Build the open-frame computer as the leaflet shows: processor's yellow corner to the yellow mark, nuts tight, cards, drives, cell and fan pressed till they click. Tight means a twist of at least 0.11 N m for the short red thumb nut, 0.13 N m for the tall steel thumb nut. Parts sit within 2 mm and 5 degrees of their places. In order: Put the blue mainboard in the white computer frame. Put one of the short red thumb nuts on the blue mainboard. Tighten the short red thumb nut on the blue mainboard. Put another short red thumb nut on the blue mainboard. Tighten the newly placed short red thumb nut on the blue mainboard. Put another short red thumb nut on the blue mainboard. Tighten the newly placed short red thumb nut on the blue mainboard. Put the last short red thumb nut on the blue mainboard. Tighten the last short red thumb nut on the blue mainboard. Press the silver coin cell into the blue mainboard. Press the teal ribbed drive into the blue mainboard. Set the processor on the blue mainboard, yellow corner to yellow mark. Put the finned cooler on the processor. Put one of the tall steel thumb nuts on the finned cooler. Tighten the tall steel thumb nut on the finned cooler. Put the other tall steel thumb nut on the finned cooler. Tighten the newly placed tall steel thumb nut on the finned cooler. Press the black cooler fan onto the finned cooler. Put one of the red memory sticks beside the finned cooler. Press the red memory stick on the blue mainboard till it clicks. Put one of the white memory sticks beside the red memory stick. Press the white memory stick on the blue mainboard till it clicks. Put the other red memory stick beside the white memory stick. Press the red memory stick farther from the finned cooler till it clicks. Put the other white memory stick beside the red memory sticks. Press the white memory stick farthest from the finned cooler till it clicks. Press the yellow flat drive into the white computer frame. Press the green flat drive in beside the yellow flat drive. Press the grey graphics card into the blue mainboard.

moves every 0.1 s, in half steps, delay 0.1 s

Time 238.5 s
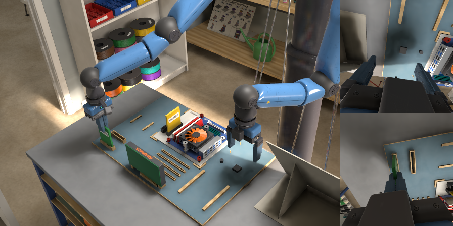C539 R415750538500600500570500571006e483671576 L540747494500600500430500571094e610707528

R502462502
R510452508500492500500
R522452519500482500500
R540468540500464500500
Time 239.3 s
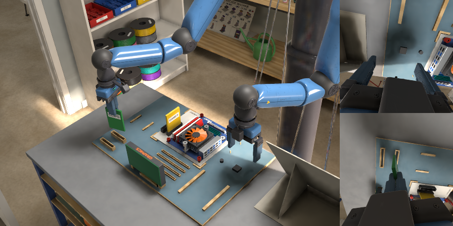C539 R428738549499600499538501592006e498690586 L540747494500600500430500571094e610707528

R595498542500428498500
R600498529502426498500
R603498515502426500500
R604498503499428504500
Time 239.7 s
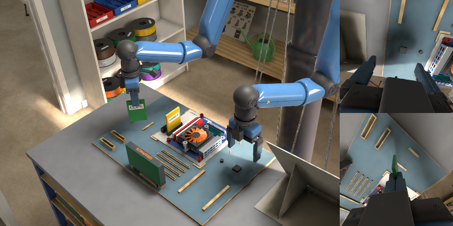C539 R448737558499600499484501599006e517701595 L540747494500600500430500571094e610707528

R603498496499432506500
R590504493499442504500
R567514493500454500500
R538526494503474495500
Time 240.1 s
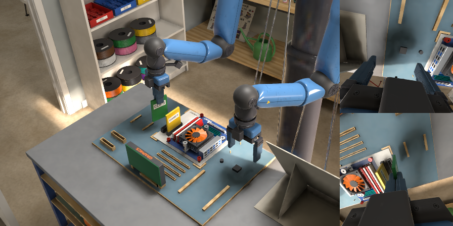C539 R470737558496600498439499579006e534706602 L540747494500600500430500571094e610707528

R515532497504490493500
R502522498503496495500
R500508500
hold
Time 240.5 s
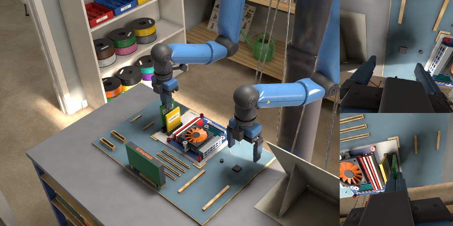C539 R475743557500600500429500571006e536707604 L540747494500600500430500571094e610707529

hold
hold
hold
hold
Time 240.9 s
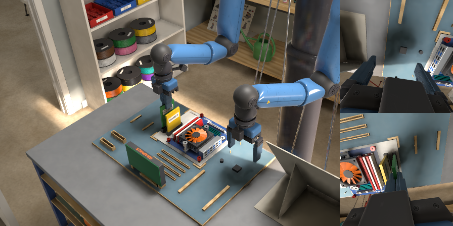C539 R475743557500600500429500571006e536707604 L540747494500600500430500571094e610707529

R498504498
R498512498
R500518500
R502520502
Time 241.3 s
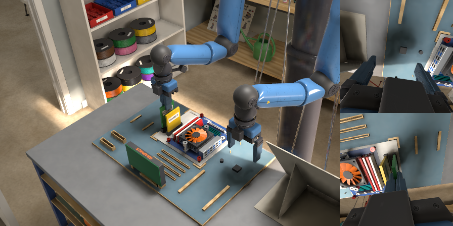C539 R475744557500600500429500571006e536707604 L540747494500600500430500571094e610707528

R502522500
R500518500
R500516500
R500516500
